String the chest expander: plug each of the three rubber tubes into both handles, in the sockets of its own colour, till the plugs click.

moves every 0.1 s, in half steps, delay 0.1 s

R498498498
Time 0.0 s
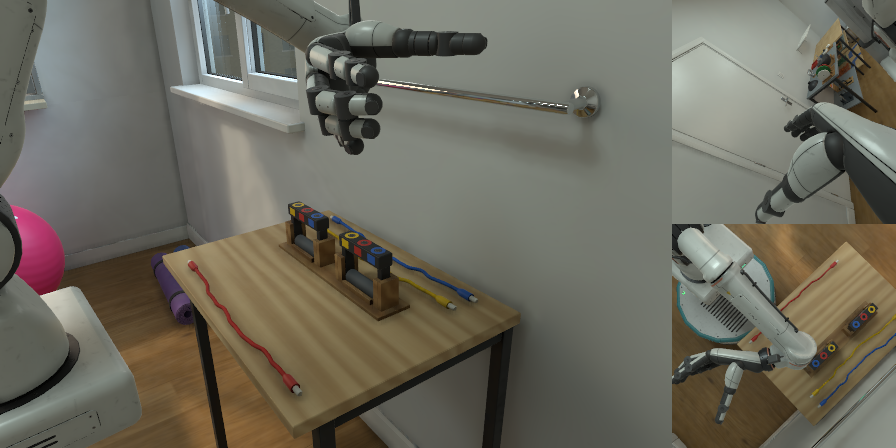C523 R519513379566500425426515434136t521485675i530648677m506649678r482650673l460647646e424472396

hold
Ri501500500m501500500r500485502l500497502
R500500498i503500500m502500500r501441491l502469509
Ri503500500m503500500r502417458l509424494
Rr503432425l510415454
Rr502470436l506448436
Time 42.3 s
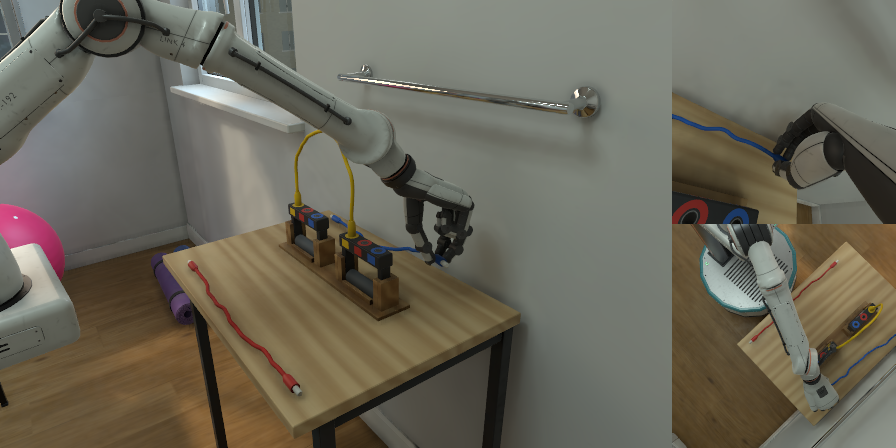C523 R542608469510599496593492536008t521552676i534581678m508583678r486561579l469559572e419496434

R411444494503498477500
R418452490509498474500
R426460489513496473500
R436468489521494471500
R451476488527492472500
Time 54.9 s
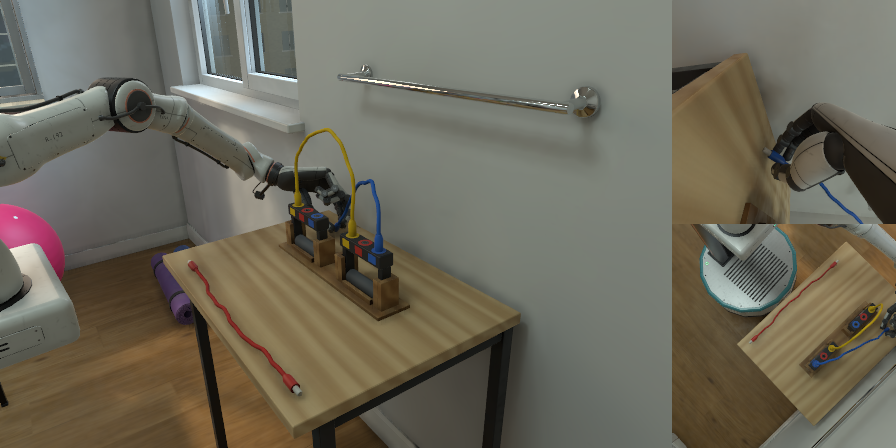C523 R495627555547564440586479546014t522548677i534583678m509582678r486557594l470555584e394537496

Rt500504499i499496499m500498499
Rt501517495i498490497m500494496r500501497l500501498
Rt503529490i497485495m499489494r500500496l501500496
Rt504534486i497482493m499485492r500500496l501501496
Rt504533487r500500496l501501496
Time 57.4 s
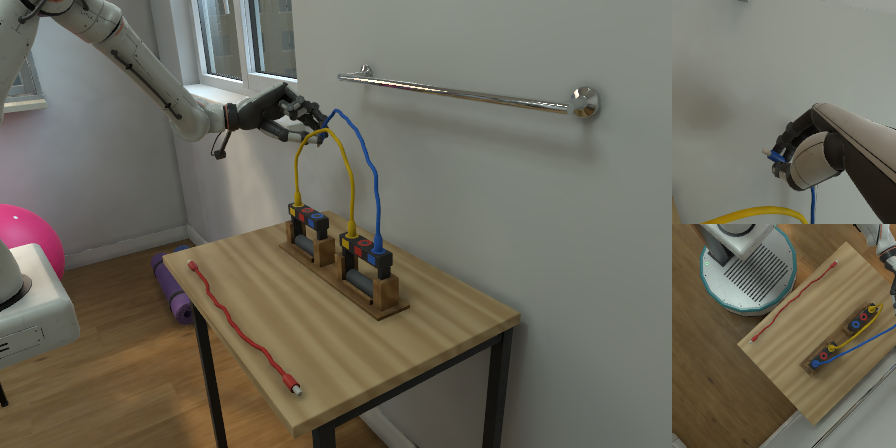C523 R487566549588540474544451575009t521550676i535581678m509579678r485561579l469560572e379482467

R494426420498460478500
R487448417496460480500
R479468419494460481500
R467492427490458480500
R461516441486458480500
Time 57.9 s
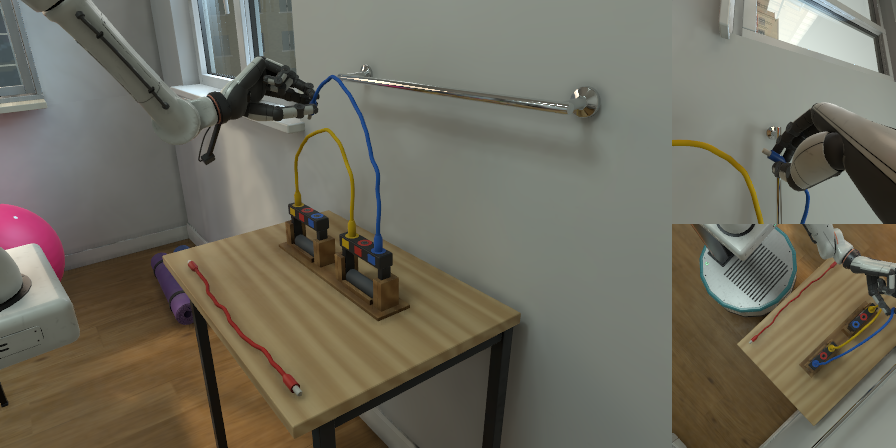C523 R482545530597518514498449586009t521550676i535581678m509579678r485561579l469560572e374469441

R468552452481460479500
R479582457480464480500
R494608458480470480500
R506620460480478480500
R515628462480482480500
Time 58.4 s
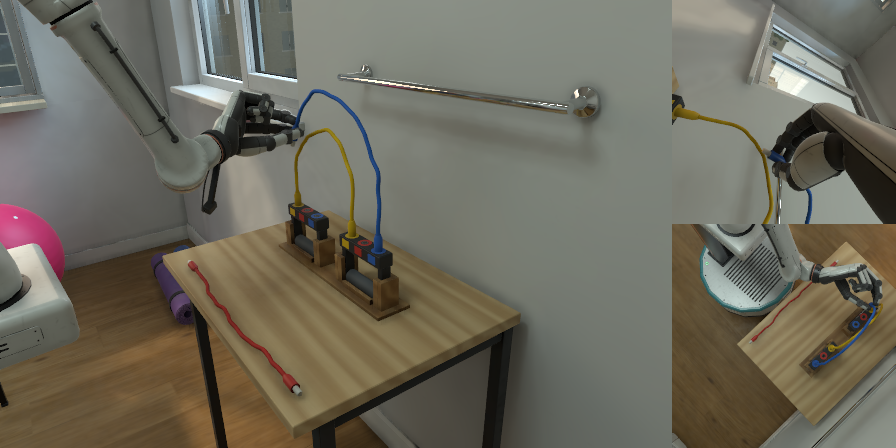C523 R473560519589506545459467585009t521550676i535581678m509579678r485561579l469560572e387472437

R520624467482484481500
R529610482482484483500
R536592497483486485500
R537558511490494492500
R532528516495498497500
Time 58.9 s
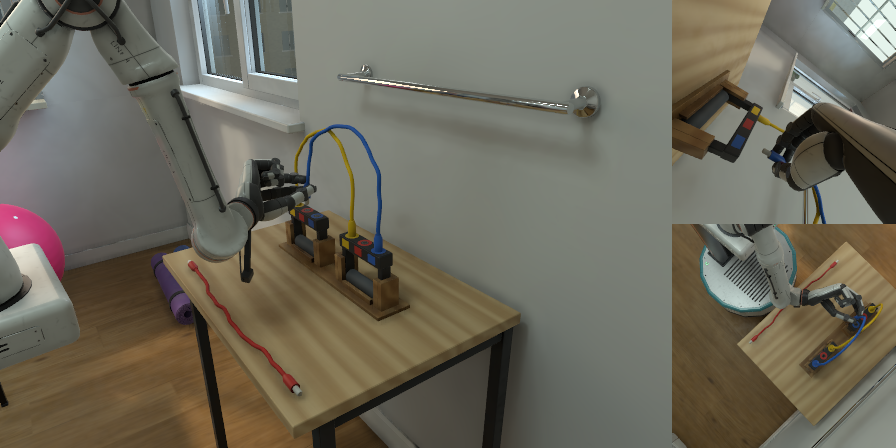C523 R479590514581499559442490581008t521550676i535581678m509579678r485561579l469560572e414492439

R517508511
hold
hold
hold
hold
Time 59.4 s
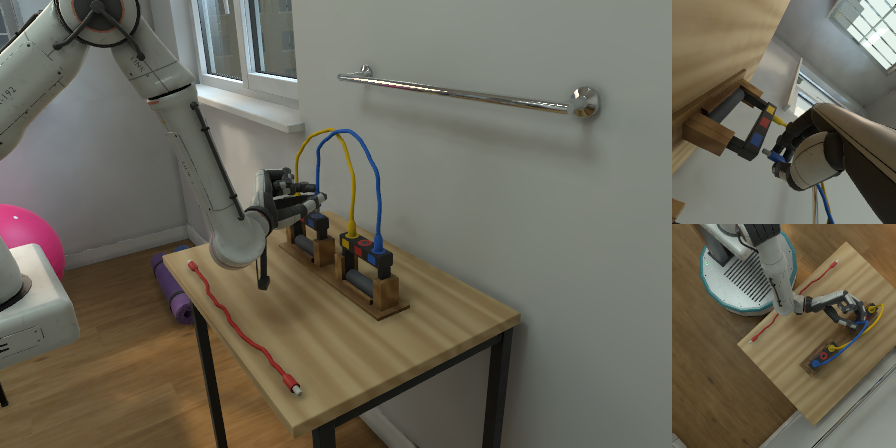C523 R483594516580499559441493580008t521550676i535581678m509579678r485561579l469560572e418496440

R498504500
R496508501
R496508499
R498506498
R498504498
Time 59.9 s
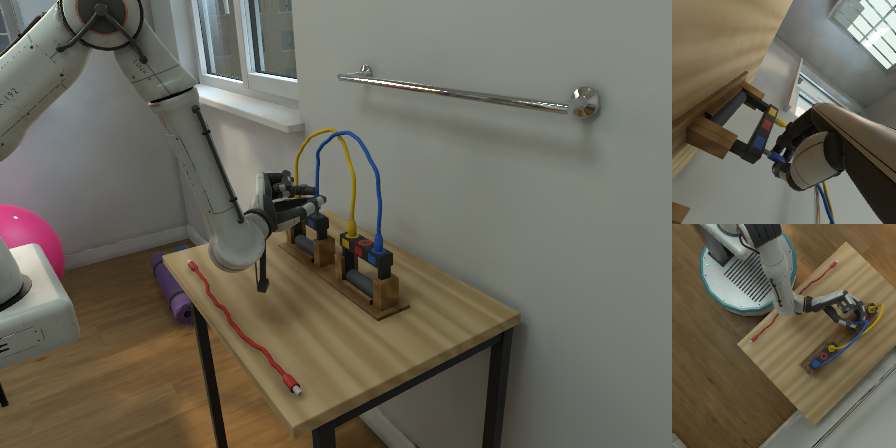C523 R483596516580499559441493580008t521550676i535581678m509579678r485561579l469560572e418497440

R498504498
R498506498
R500508498
R500506498
R498504498
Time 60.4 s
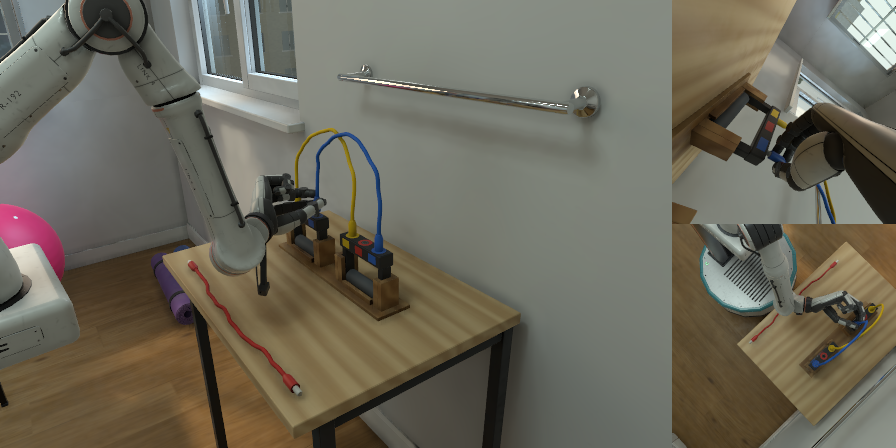C523 R483598517580499559441493580008t521550676i535581678m509579678r485561579l469560572e420498441

R498504498
hold
hold
R500498498
hold
hold
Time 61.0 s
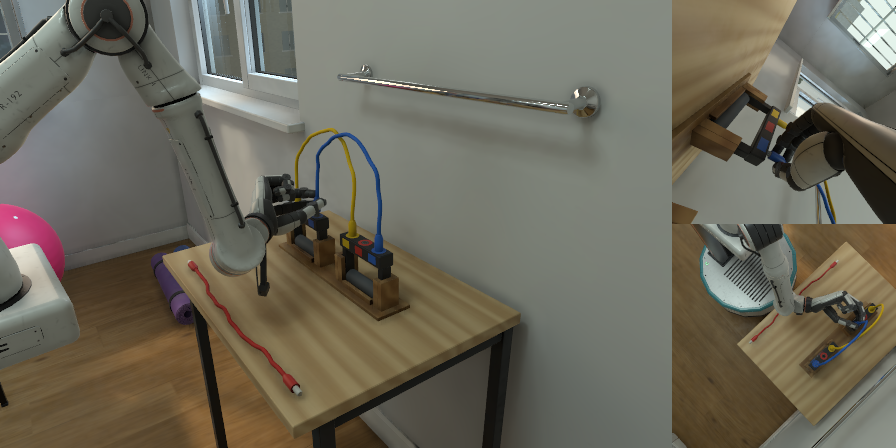C523 R483598517580499559441493580008t521550676i535581678m509579678r485561579l469560572e420498441

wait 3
R498504498t505539484i495480492m498481491
R498508498t505540482i495479491m498481490
R498512498500500502500t506541482
R499516496
R499520496502502502500m501480490
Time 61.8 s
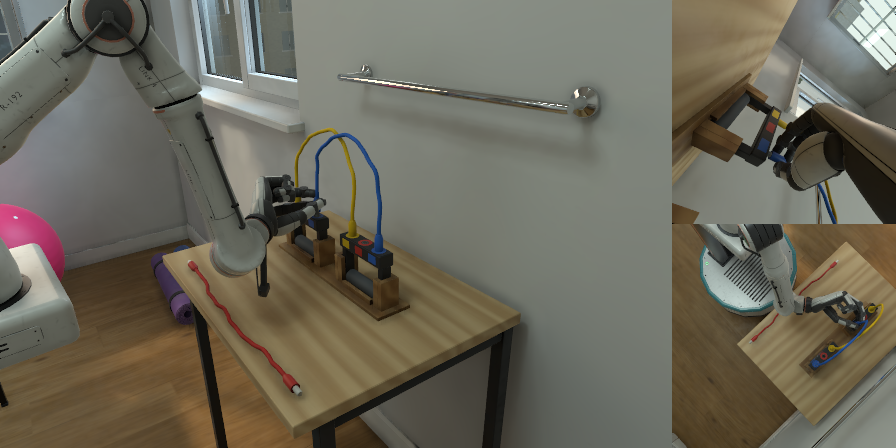C523 R483599517580499560441492580007t519551676i535581678m506579678r485561579l469560572e420499441

R499520496
R499524496502500502500
R499528496
R499528496500500508500
R501530496497502513500
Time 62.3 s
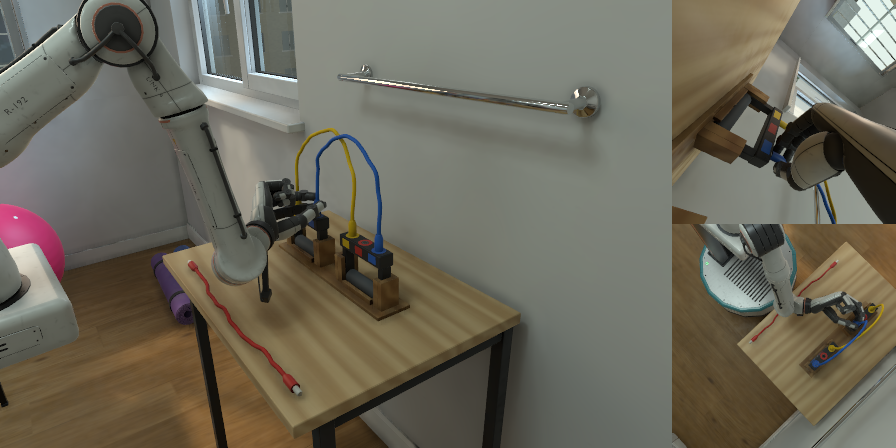C523 R483600517580495560440491580008t519551676i535580678m509580678r485561579l469560572e423503442

R501530496498502511500
R499532494502502508500
hold
R499530496499502506500
hold
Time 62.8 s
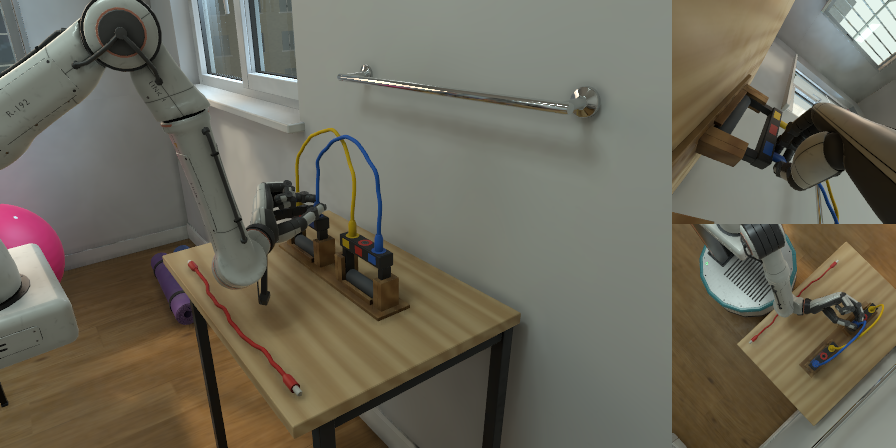C523 R483601516580496559441486579008t519551676i535581678m509580678r485561579l469560572e424504442

hold
R498510498490500502500t507539483
R496498501484500499500t506528490i496487495m499487493r500499502l501499502
R496498501487502498500t503506497i498501498m500503497r500499506l502497507
R493498497494500499500t501490500i500512500m500513500r500497512l502495509
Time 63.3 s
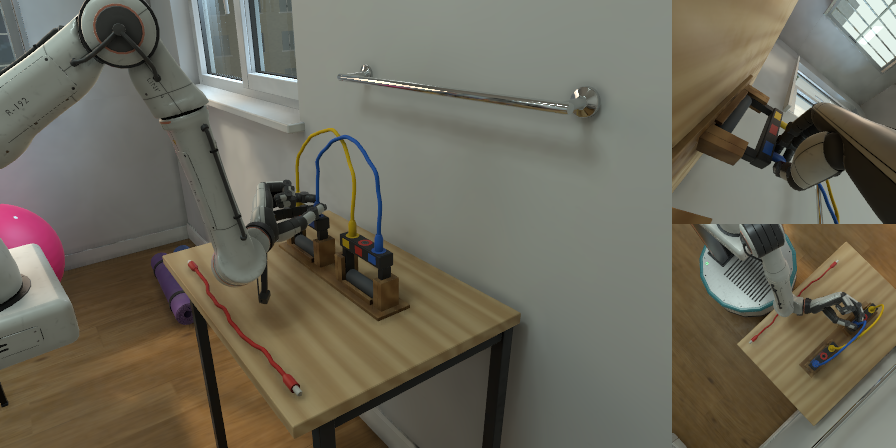C523 R483601516580497559441489580008t520551676i536581678m509580678r485561579l469560572e422502442

R481492486t501487501i500512500m501515501r500498506l501498509
R466486472498500502500t501485502i499511501m500512502r500500503l500499505
R453486459500504510500t500494501i499504500m500504501r500500503
R450490447500508522500t500499500i499500500r500499504l500500502
R470496433501514535500t500502500m500499500r500500503
